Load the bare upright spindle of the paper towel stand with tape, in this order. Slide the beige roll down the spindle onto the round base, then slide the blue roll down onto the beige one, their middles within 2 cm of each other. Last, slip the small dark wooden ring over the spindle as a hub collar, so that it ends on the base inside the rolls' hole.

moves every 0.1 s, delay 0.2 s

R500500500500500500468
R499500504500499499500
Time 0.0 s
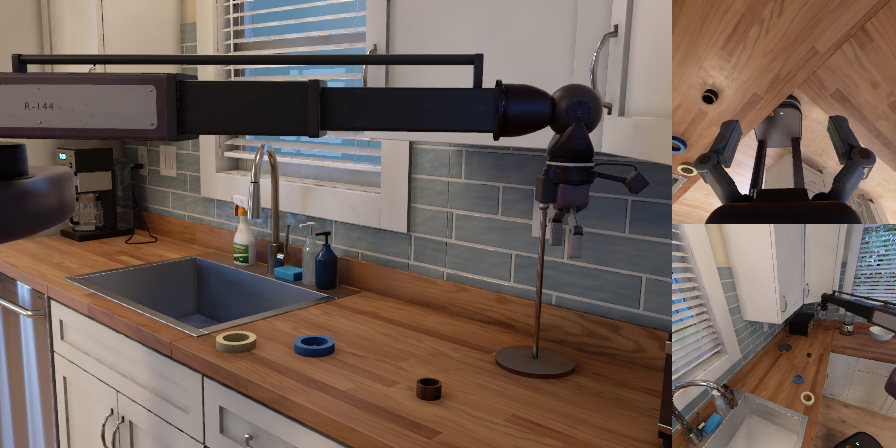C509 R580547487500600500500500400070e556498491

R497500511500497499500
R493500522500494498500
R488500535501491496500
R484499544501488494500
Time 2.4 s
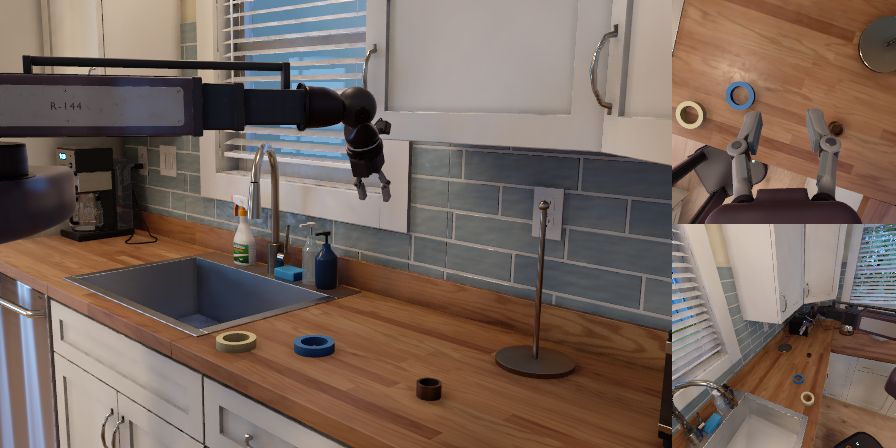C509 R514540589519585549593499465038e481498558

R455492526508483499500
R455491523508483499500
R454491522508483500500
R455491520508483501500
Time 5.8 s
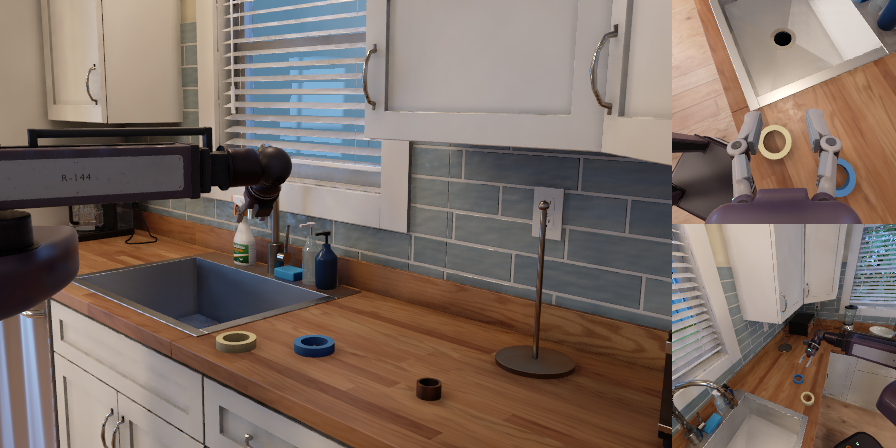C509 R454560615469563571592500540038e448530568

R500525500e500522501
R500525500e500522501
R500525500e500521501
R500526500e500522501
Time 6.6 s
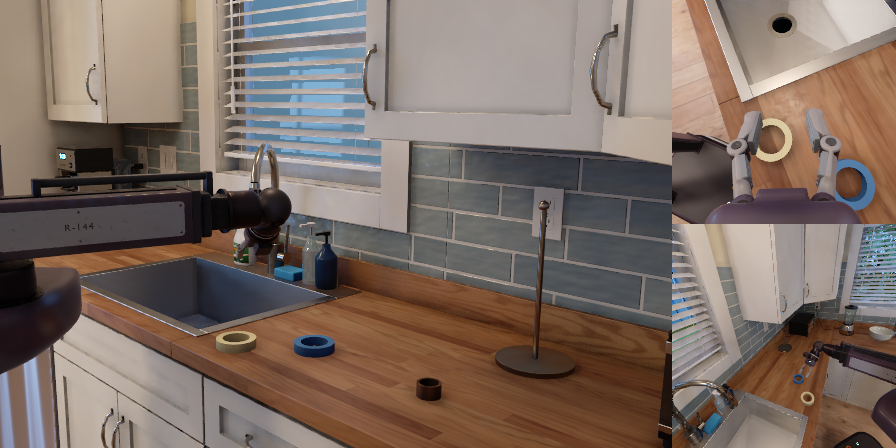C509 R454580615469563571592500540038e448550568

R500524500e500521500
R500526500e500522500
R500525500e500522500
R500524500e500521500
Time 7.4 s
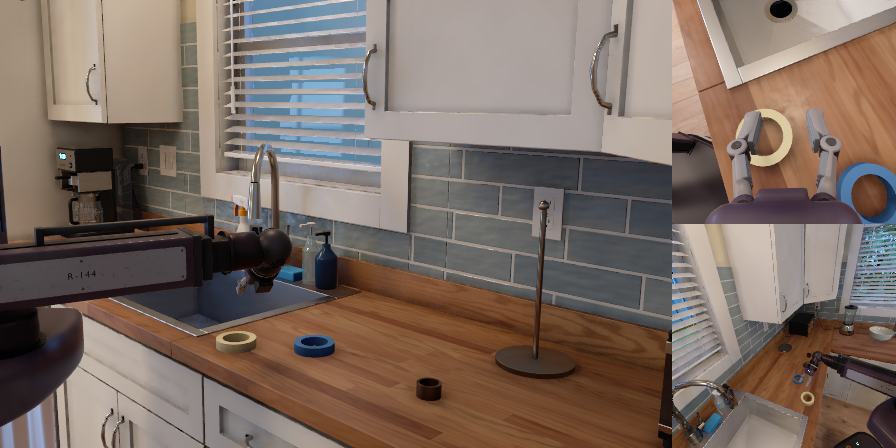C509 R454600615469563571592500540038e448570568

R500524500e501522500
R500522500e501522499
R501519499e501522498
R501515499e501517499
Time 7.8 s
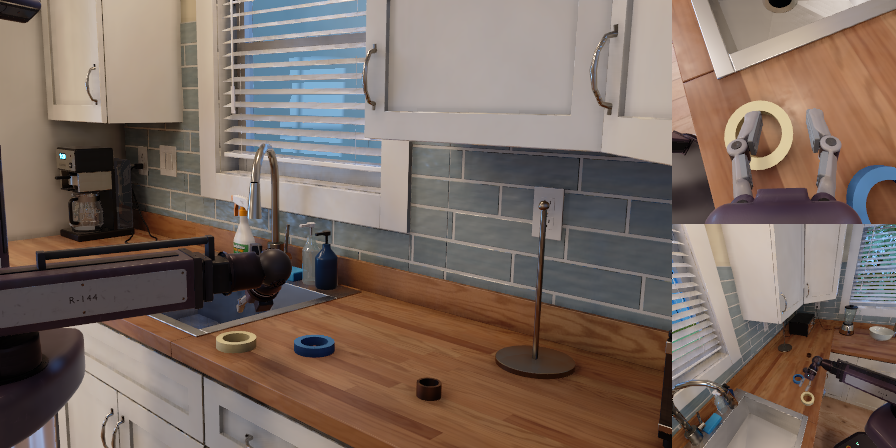C509 R454610615469563572592500540038e448580568

R500510500e500511500
R499505501e500506501
R500502500e500502500
hold
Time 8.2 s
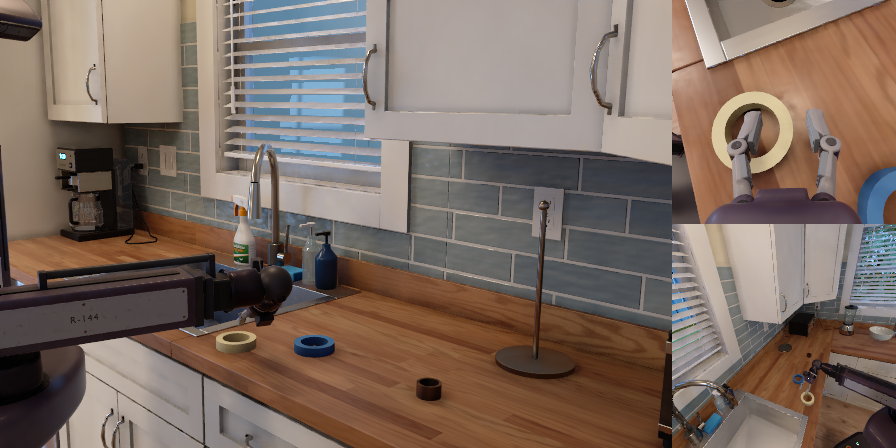C509 R454615615469561572592500540038e448586567

hold
hold
R499503500498500499500
R499507500496500498500
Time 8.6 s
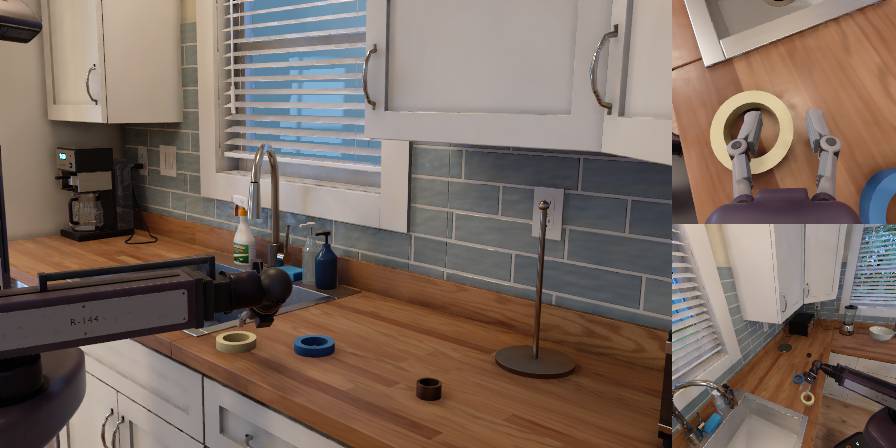C509 R454616615469562572592500540038e448586567

R499511500492500497500
R499514500490500496500
R499515500489500495500
R499514501489500495500
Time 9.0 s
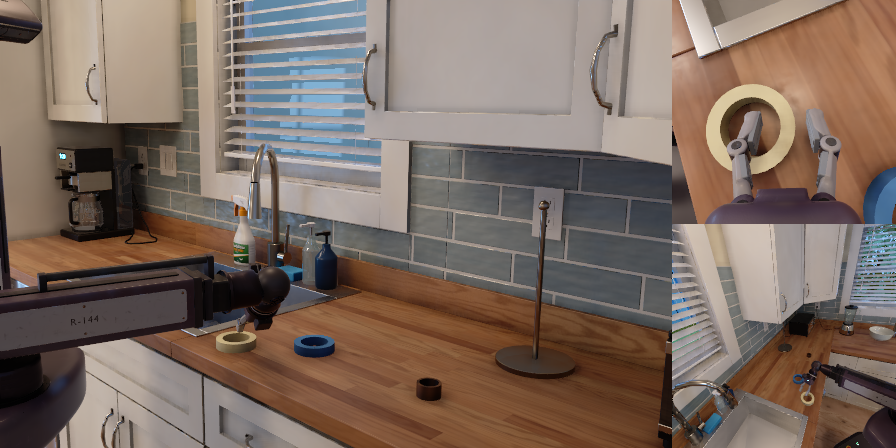C509 R454620615471570565592500540038e447586570

R500510501491500496500
R500506500494500497500
R500503500497500498500
hold
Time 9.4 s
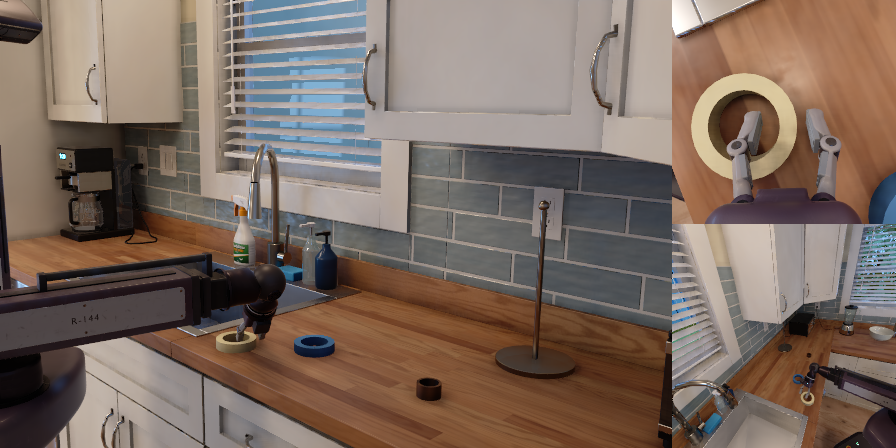C509 R454625615476580556592500540038e445586574

hold
hold
R500500500500500500462
hold
hold
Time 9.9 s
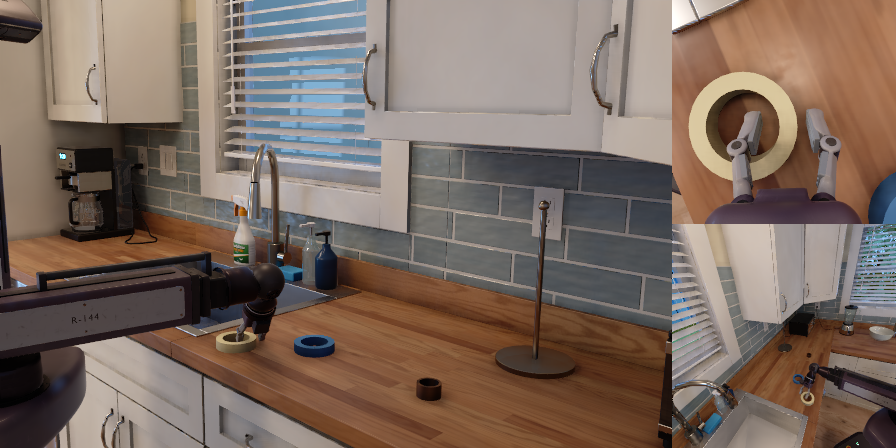C509 R454625615476580555592500540038e445586575

hold
hold
hold
hold
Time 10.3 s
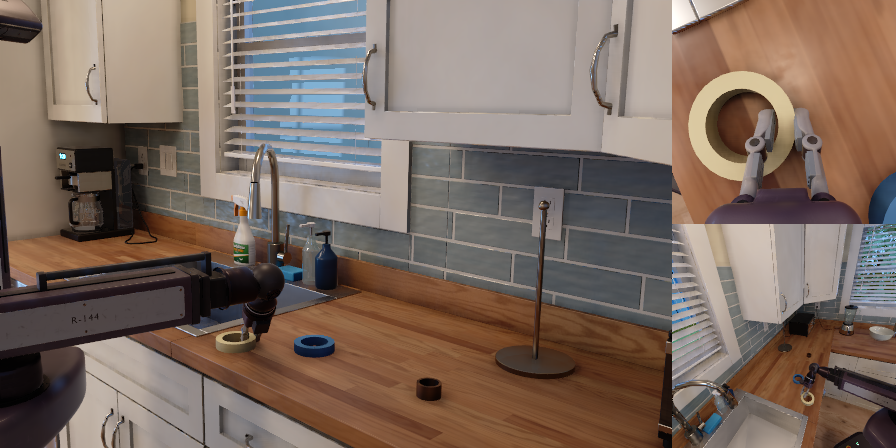C509 R454625615476580555592500540014e445586575

R500500500
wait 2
R500499500
R500495500e500496500
R500490500e500491500
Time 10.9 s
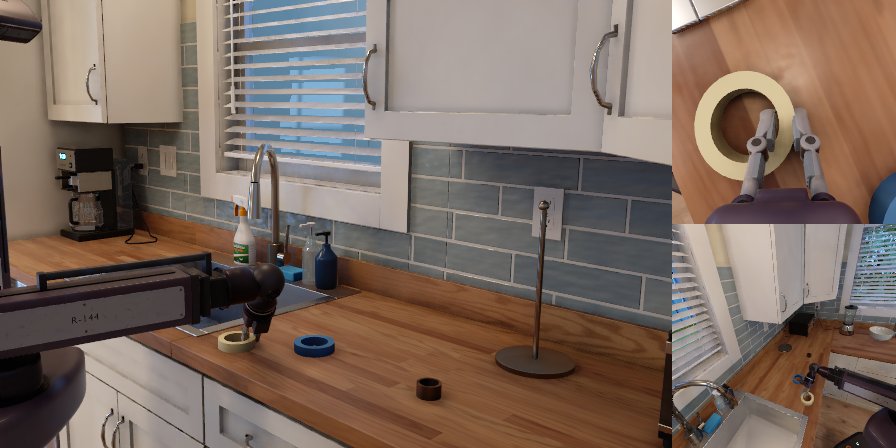C509 R454625615476580555592500540013e445586575

R500485500e500486500
R500481500e500481500
R500477500e501479499
R500473500e501478498
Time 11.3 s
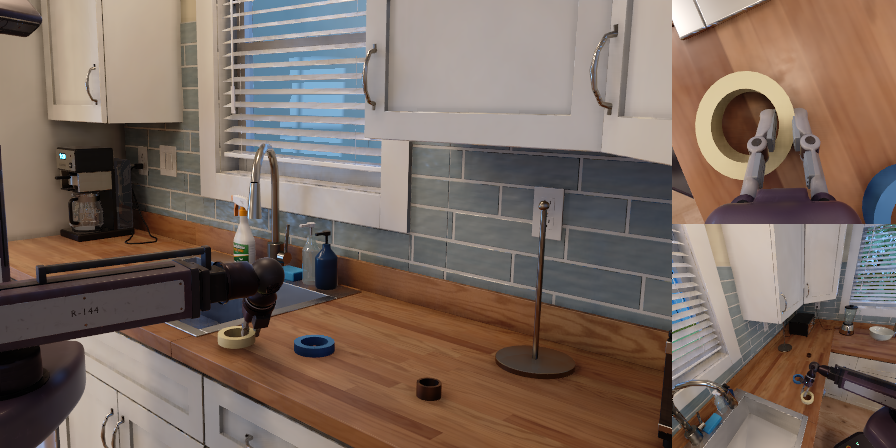C509 R453620615476580555592500540013e445580575

R500472500e501478498
R500473500e501479498
R500472500e501478499
R500473500e501478499
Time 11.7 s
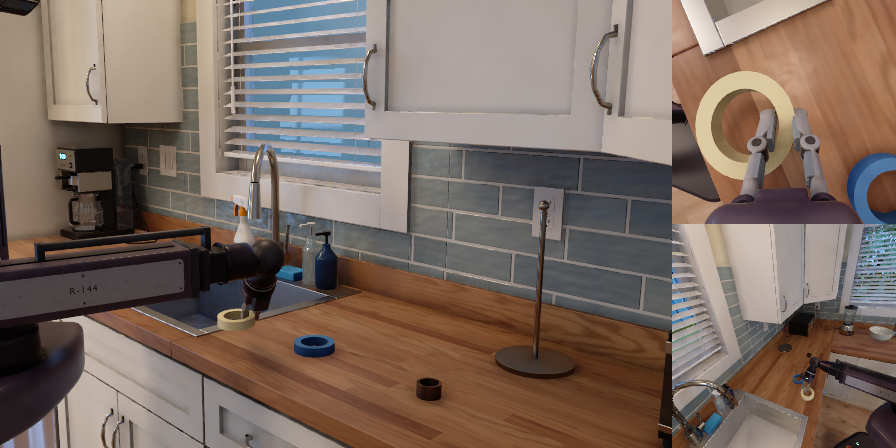C509 R453609615476579556592500540013e445570574

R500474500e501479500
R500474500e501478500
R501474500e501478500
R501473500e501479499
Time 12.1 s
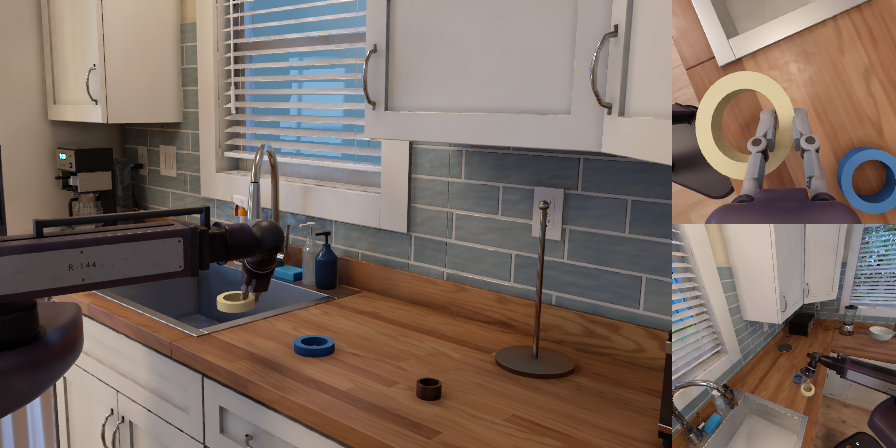C509 R453599615476579556592500540013e445559574

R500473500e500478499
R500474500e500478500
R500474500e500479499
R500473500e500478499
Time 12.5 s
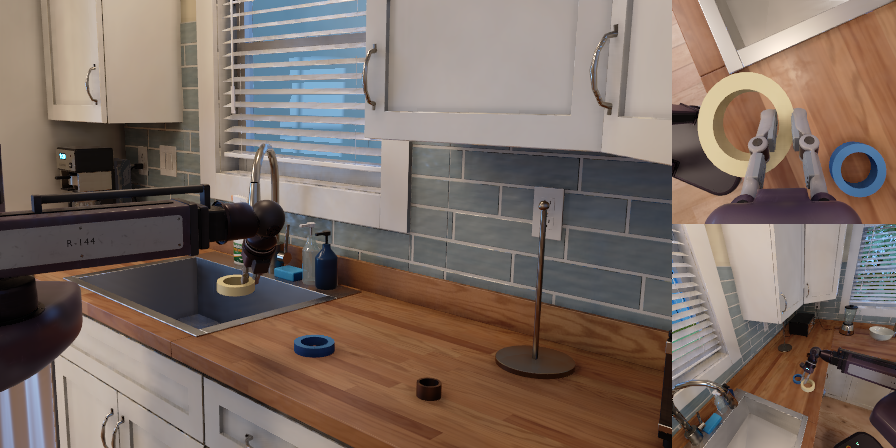C509 R453589615476579556592500540000e445550574

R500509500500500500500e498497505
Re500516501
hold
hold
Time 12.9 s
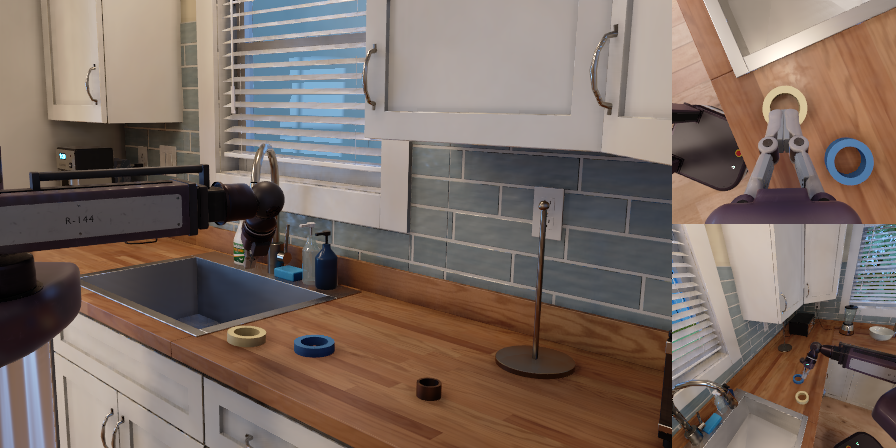C509 R453586615477581554592500540000e445548575

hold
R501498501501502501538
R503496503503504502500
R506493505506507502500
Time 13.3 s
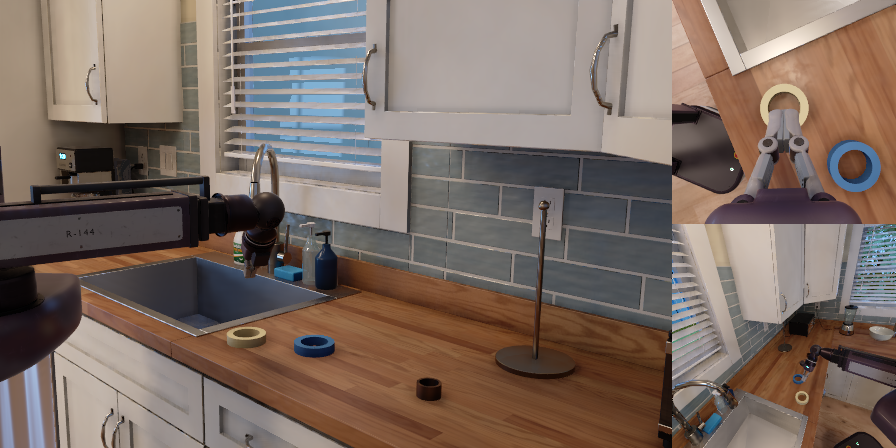C509 R454588615476579556592500540000e445549574

R508489507509511503500
R509487508510512503500
R509488508510512503500
R507490506508509502500
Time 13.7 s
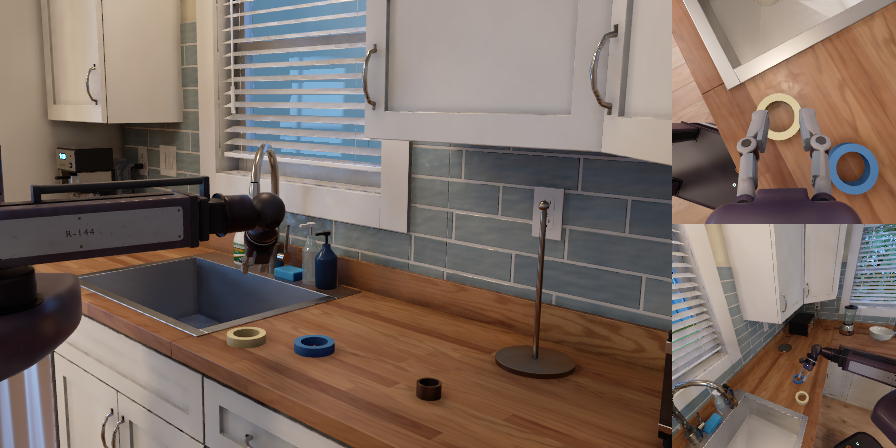C509 R456584617481572567596500528038e445549571

R504494504505506501500
R502497502
hold
hold
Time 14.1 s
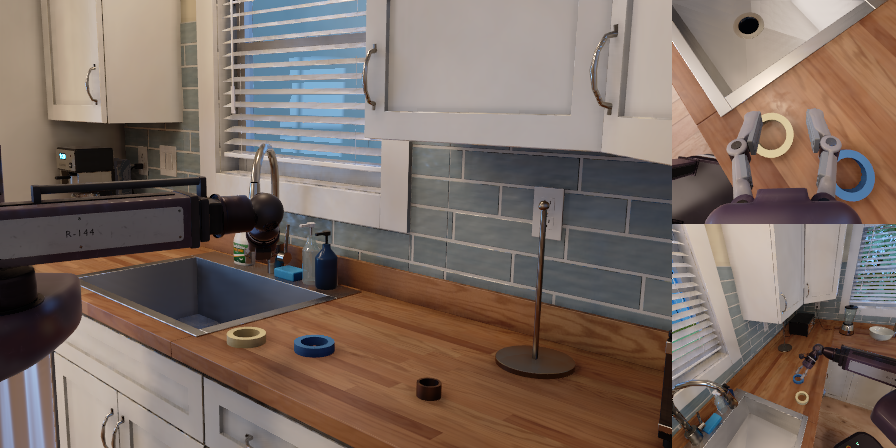C509 R459581620488565575599500516038e444549570

hold
R500503500e500504500
R500509500e500510500
R500516500e500516500
R500522500e500520501
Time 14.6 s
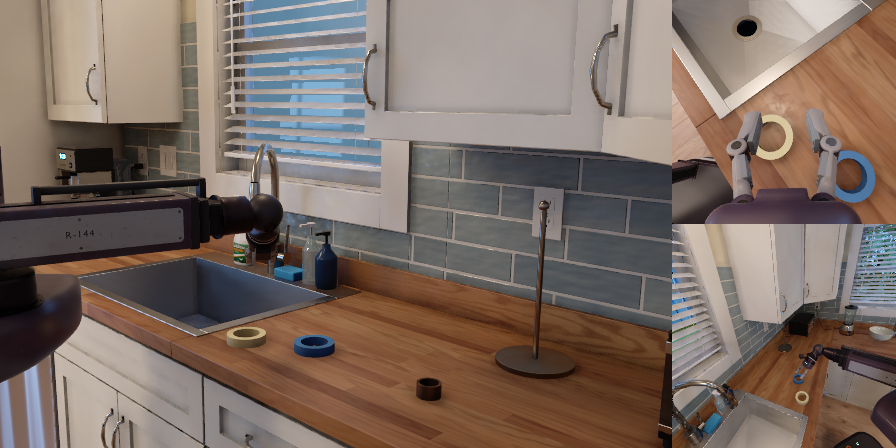C509 R459582620488564576599500516038e444551570

R500527500e500522502
R500528500e500522502
R500527500e500522501
R500525500e500521500
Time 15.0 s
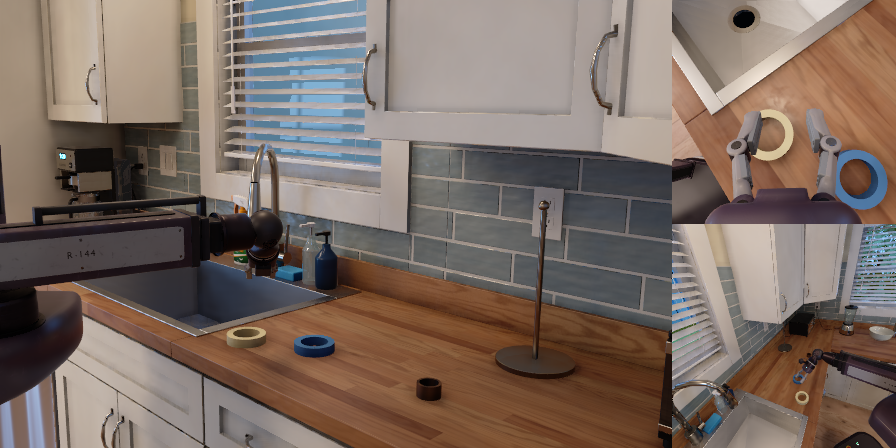C509 R459593620488566574599500516038e444561570

R500525500e500522500
R500525500e500522500
R500525500e500522500
R500525500e500522500
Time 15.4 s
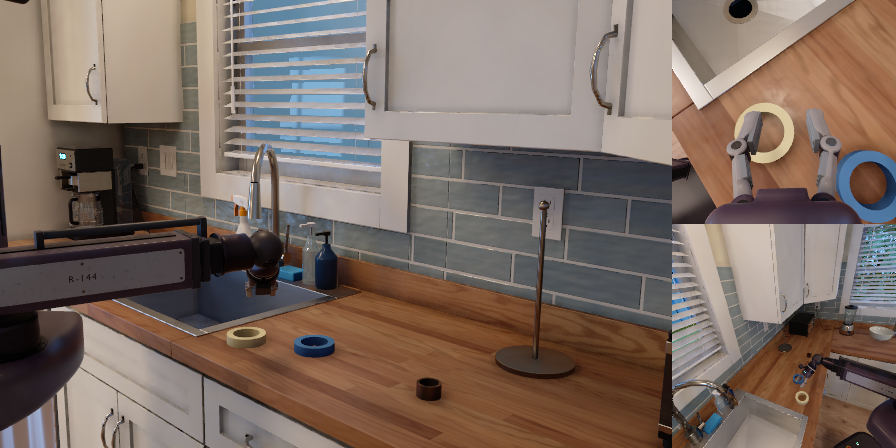C509 R459603620488566574599500516038e444571570

R500525500e501521500
R500525500e501522500
R501523500e501521500
R501519500e501522498
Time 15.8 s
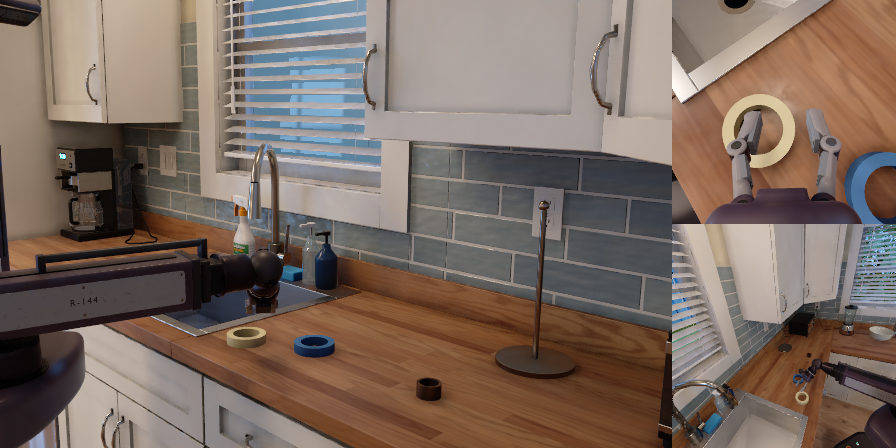C509 R459613620488566574599500516038e444581570

R500512500e500514498
hold
hold
hold
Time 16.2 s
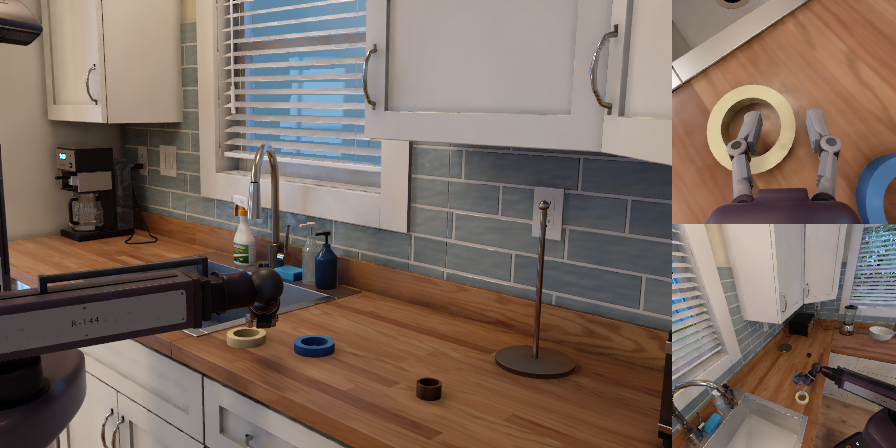C509 R459618620488564576599500516038e444587570

hold
R500502500499500500500
R500504500497500500500
R500508501494500499500
R500510501492500498500
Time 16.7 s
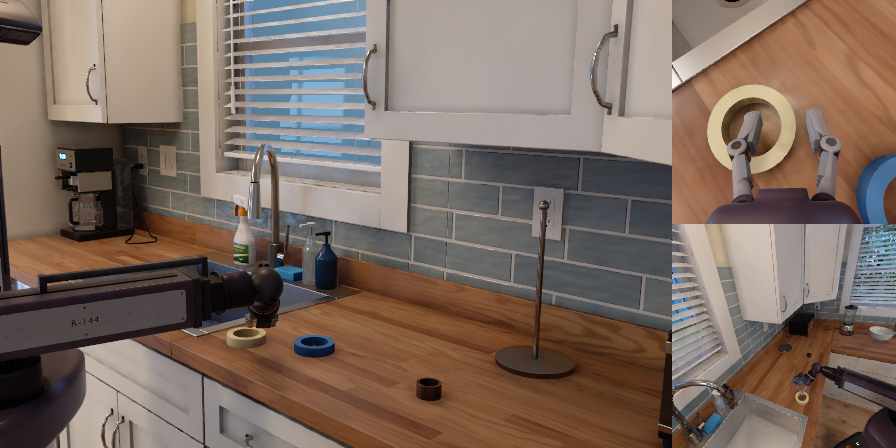C509 R459619620488565575599500516038e444587571

R499511501491500498500
R499511501491500498500
R500508501493500499500
R500505501495500499500
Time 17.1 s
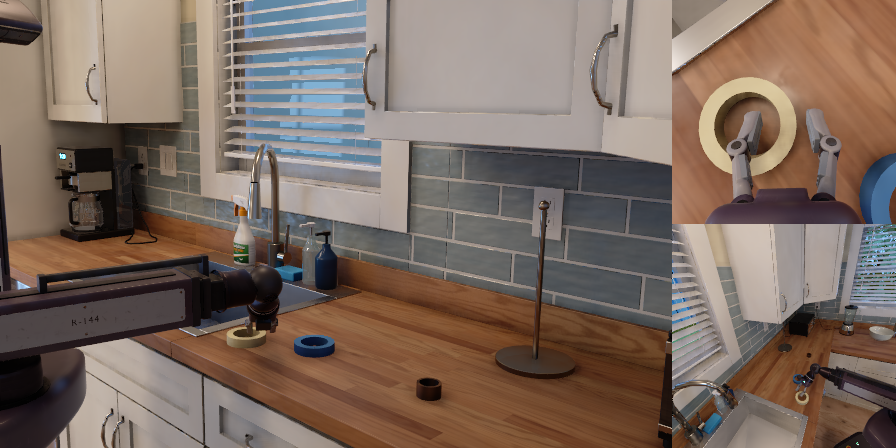C509 R459623620490574566599500516038e443587575

R500503500
hold
hold
R500500500500500500462
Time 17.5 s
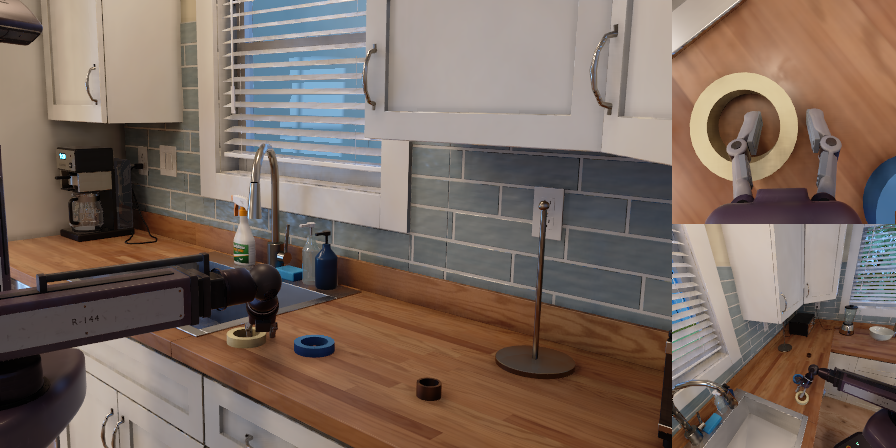C509 R459625620490578562599500516038e443587576

hold
hold
hold
hold
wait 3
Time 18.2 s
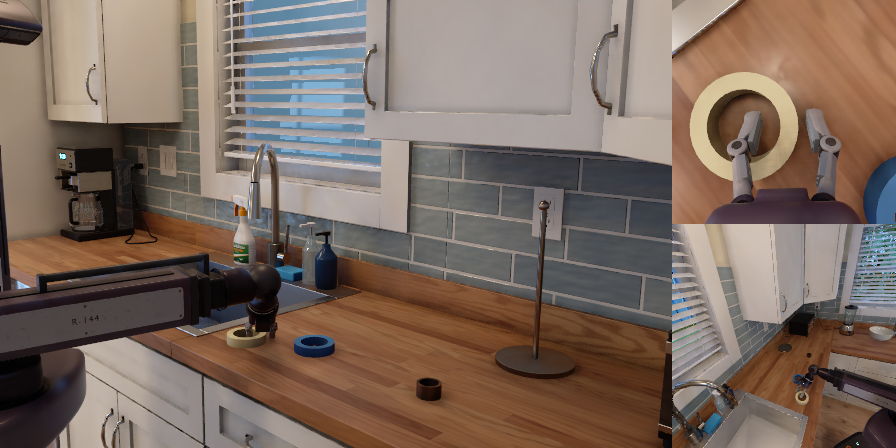C509 R459625621490578562599500516031e443587576

hold
hold
hold
hold
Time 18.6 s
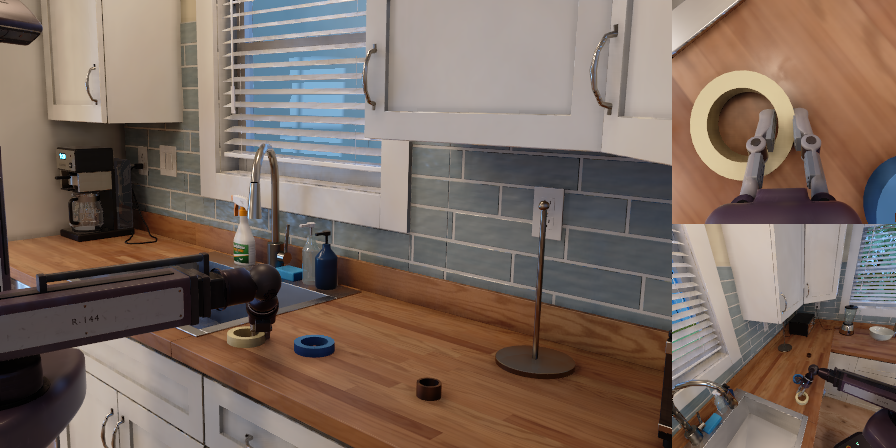C509 R459625621490578562599500516013e443587576

R501499500
R501495500e501496500
R500490500e501491500
R500486500e500486500
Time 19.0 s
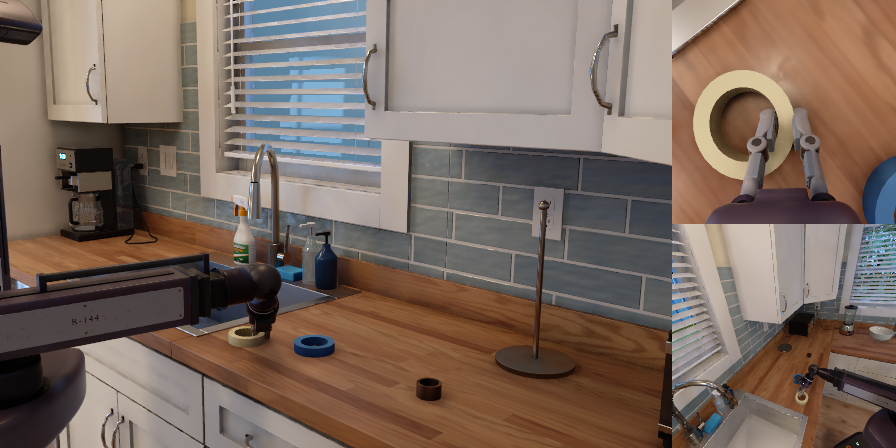C509 R459624621490578562599500516013e443586576

R500481500e500482500
R500477500e501479499
R500473500e501478498
R500471500e501478497
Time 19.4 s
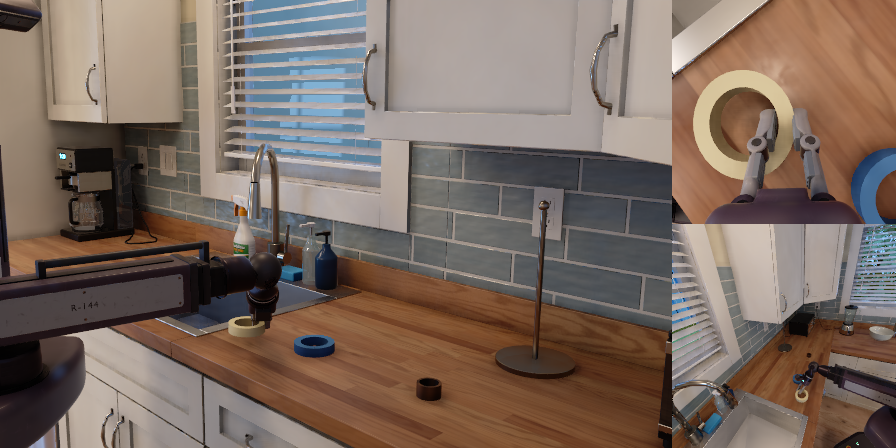C509 R459616621490578562599500516013e443578576

R500472500e501478498
R500474500498500500500e500479499
R500474500e501479499
R500474500e500479499
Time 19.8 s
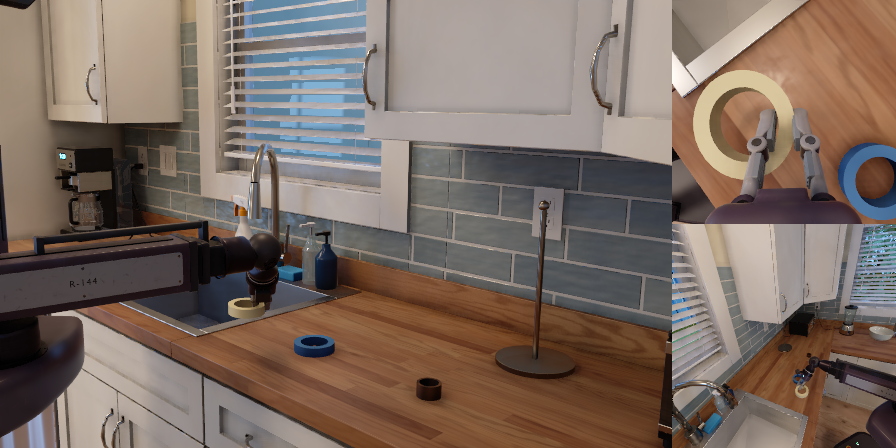C509 R459606621490577563599500516013e444568576

R500474500e500479499
R500474500e500479500
R500474500e500478500
R500473500e500478499
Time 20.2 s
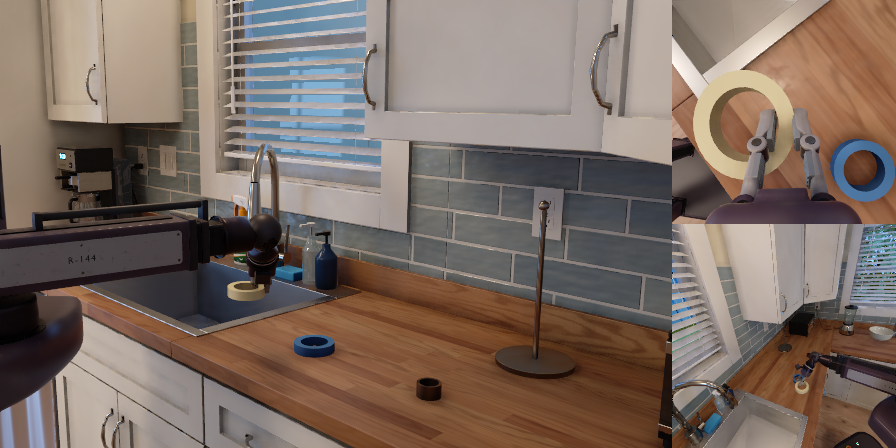C509 R459596621490577563599500516013e444558576

R500473500e500479499
R500474500e500478499
R500474500e500478499
R500473500e500478499
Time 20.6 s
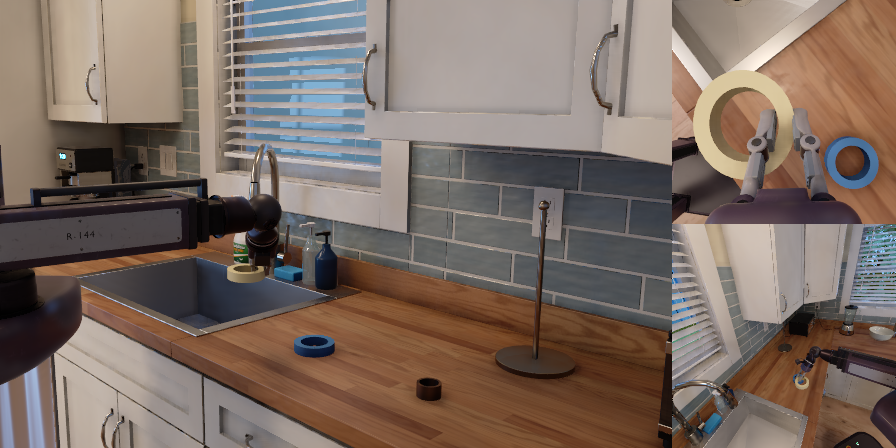C509 R459586621490577563599500516013e444548576

R500474500e500478499
R500474500e500478499
R500473500e500478499
R500474500e500478499
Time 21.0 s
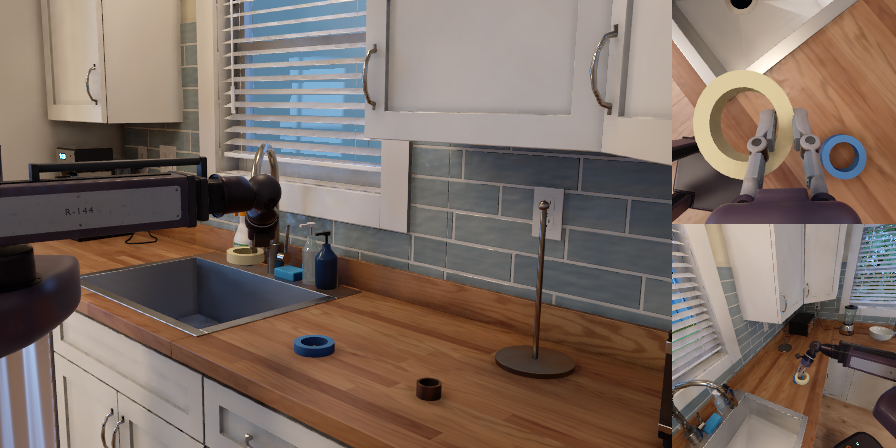C509 R459576621490577563599500516013e443538576

R500476500e500478500
R500480500e500478502
R500486500e500485501
R500493500e501493500
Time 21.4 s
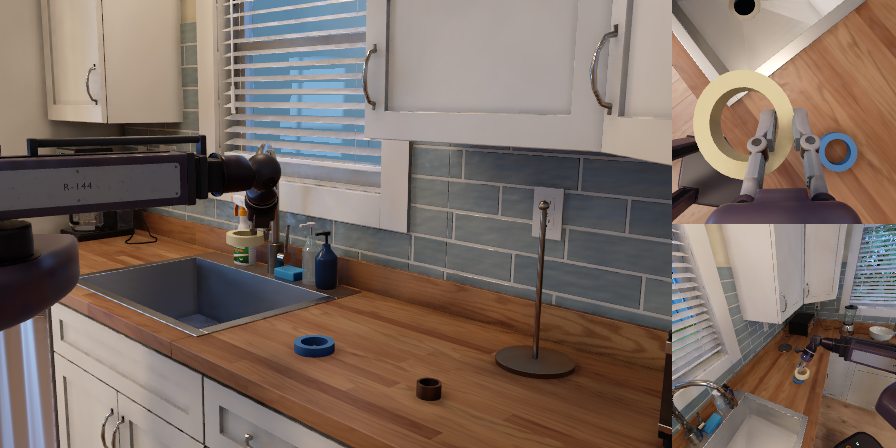C509 R459566621490578562599500516013e443528576

hold
hold
R507499501501502500500
R515497502502505500500
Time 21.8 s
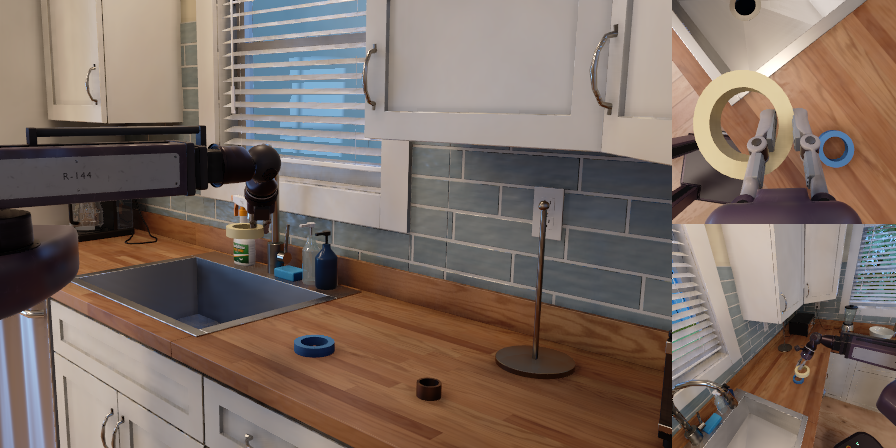C509 R459564621490578562599500516013e443526576

R527496503504509501500
R538494503505512501500
R547493502506515500500
R551492501507516500500
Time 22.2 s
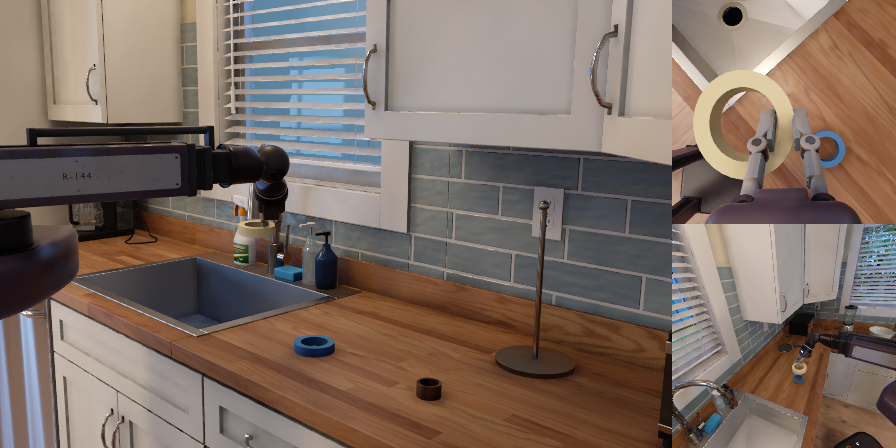C509 R470563621497575566600500504013e450526576

R552491499507517499500
R553491498507517499500
R553491495506517498500
R553491493506517498500
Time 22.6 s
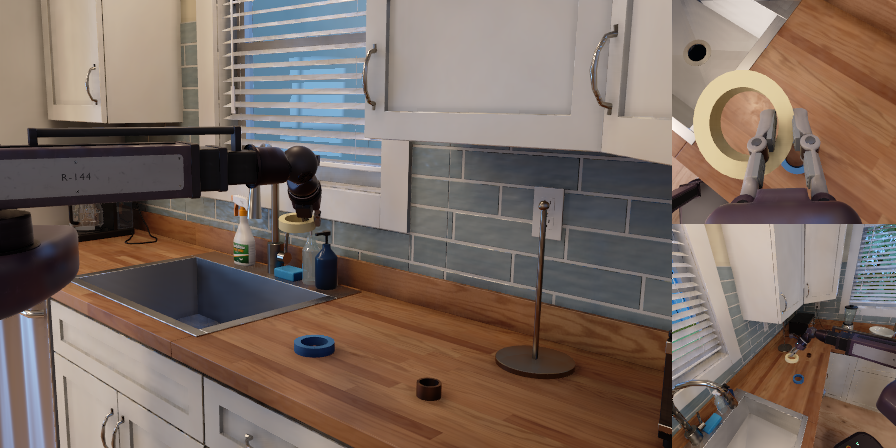C509 R493559620515567572598500479013e464526574

R552491491506516498500
R553491490506516497500
R552491488506516497500
R551491486506516497500
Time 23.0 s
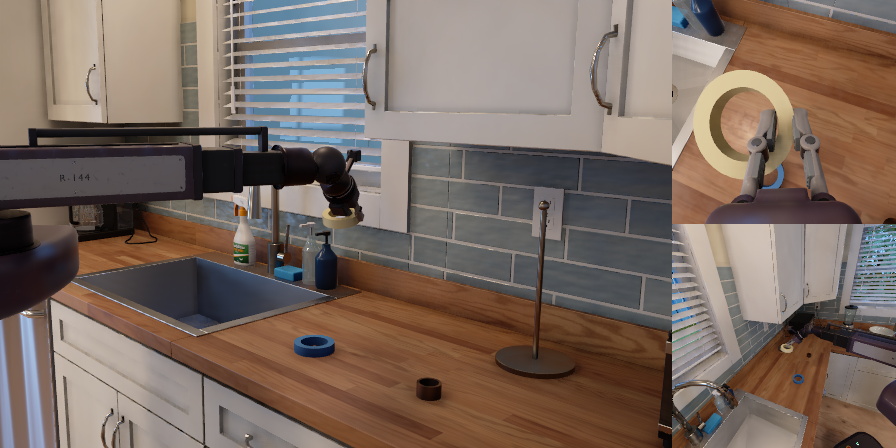C509 R516555616535560572590500456013e476526571

R550490484505516496500
R550490482505516496500
R550491481505515496500
R550491479504515496500
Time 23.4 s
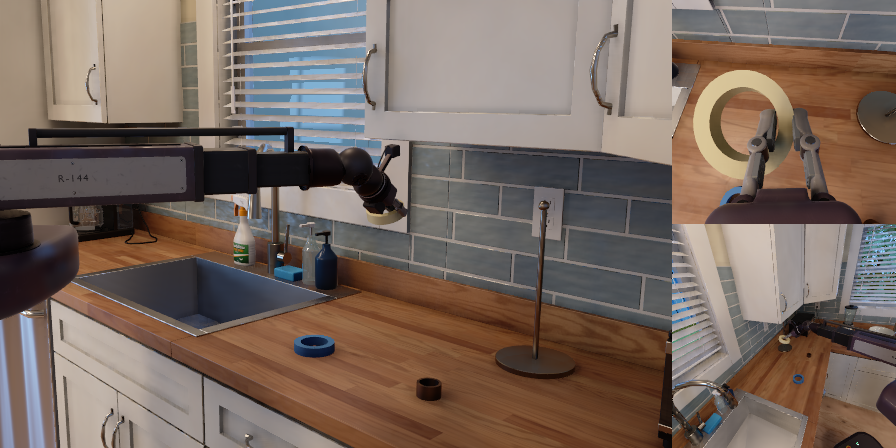C509 R538551609555552566577501436013e488526568

R548491478504515495500
R547490476504515495500
R546490475503515495500
R546491473503515495500
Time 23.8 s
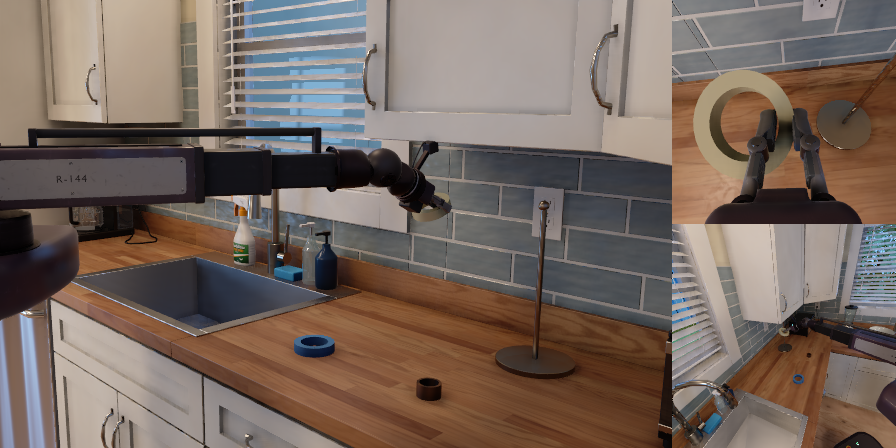C509 R559548598571544555561500421013e501526564

R545491472503515495500
R545490471503514495500
R545491472502513495500
R545492475501512495500
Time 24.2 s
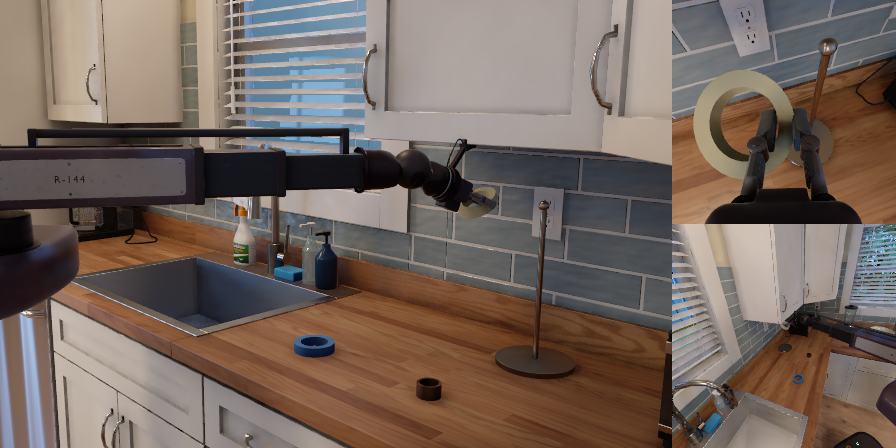C509 R579544585585535540542501409013e514526560

R544493486501510496500
R541496497501506498500
R531498503
R519499504
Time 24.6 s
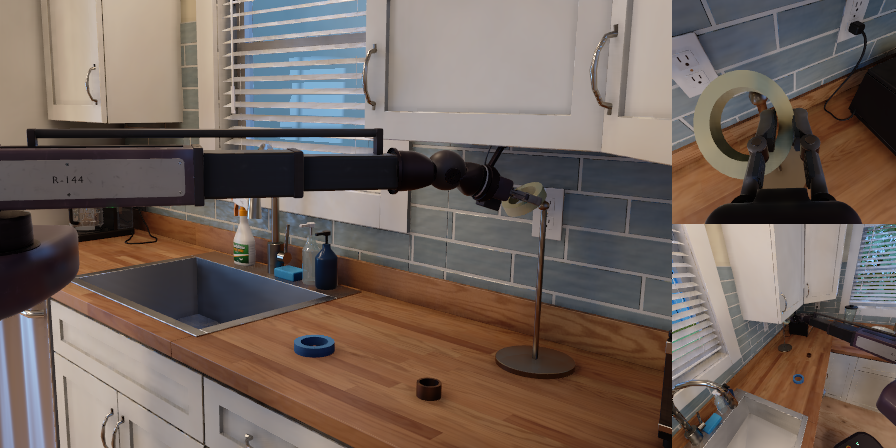C509 R598541578591530528529500404013e530526559

R507499502
R501499501
hold
hold
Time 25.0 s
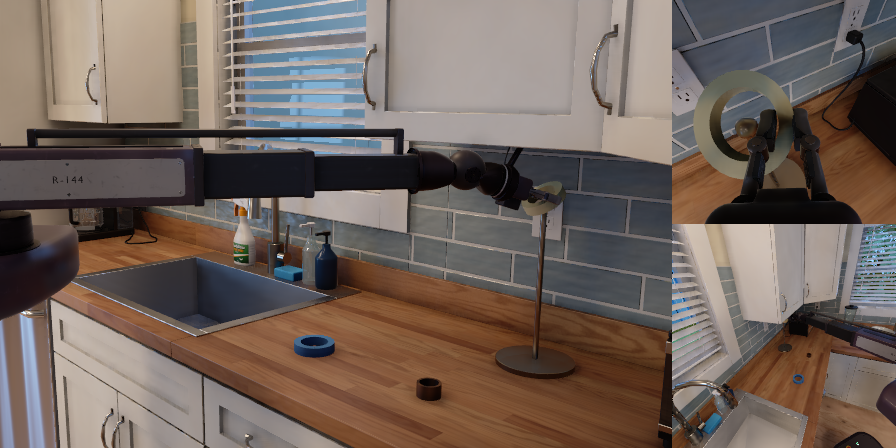C509 R603541579591530528529500404013e535526560

R500503500499500502500
R500508499498500505500
R505515501497500509500
R509521502496500513500
R506525502495500515500
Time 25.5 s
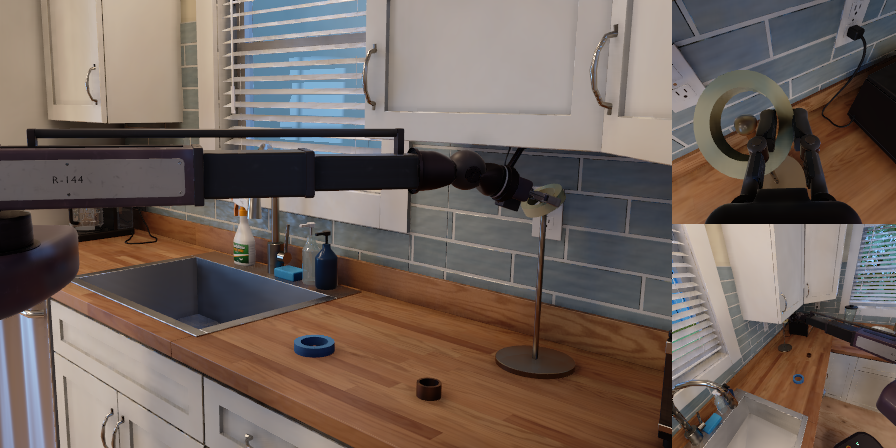C509 R603543579590535527529500404013e537526561

R500525500494500516500
R498523500495500516500
R499520500495500515500
R500515500496500511500
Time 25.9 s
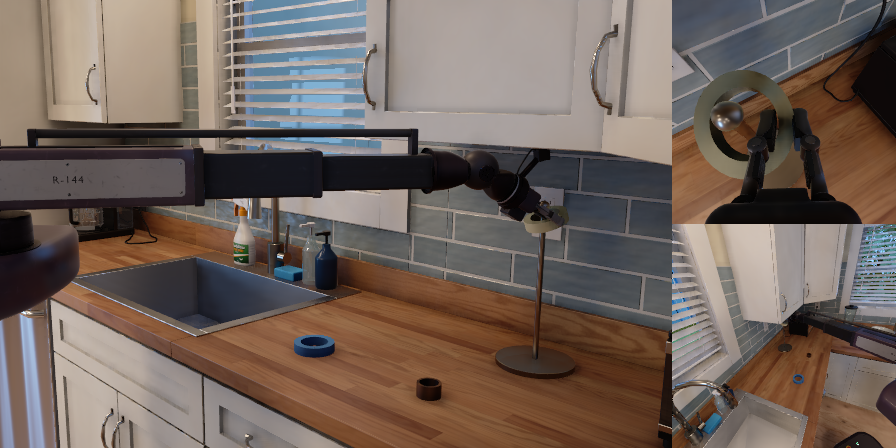C509 R605553579579556524529500404013e543526563

R500509500498500507500
R500505500
hold
R500500500
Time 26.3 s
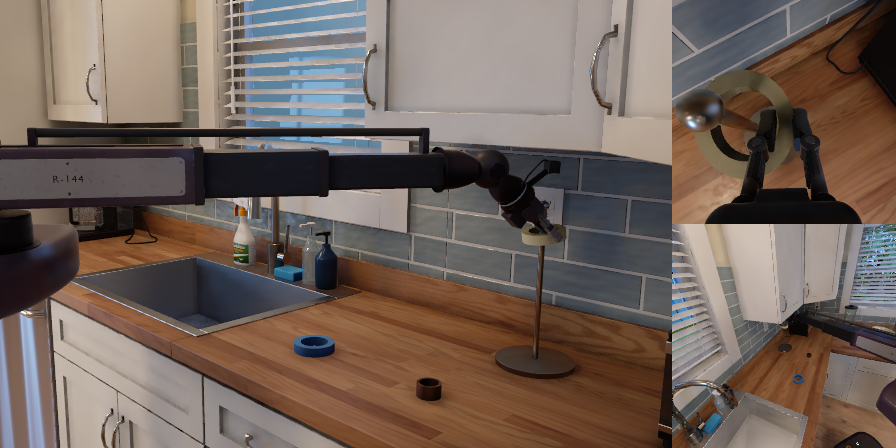C509 R605559579570568521529500404013e547526564

hold
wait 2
R500501500
R500504500e500504500
R500509500e500509500
